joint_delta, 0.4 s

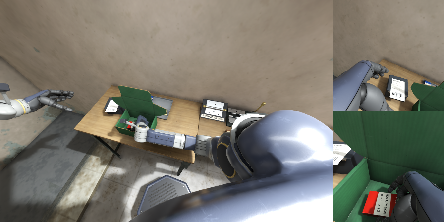R joints 21 25 -75 84 -19 -67 115, 531 -5 34, 36 42 -84, 75 -66 -1, 39, tips 16 9 124, 15 82 125, 6 44 64, -10 42 57, -22 41 51. L joints 54 65 -60 72 92 -63 19, 619 230 293, -1 -75 -67, -100 0 0, 96, tips 15 12 123, 21 -106 124, 4 -106 125, -13 -107 122, -28 -104 102. Torso joints 653. Base. Camera 101 -31 686, 54 -26 -80, -43 -90 0

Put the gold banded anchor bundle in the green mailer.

R536496493569520466444499t499501500i500502500m500499510r500498505l501498507 L500500500501500500500500
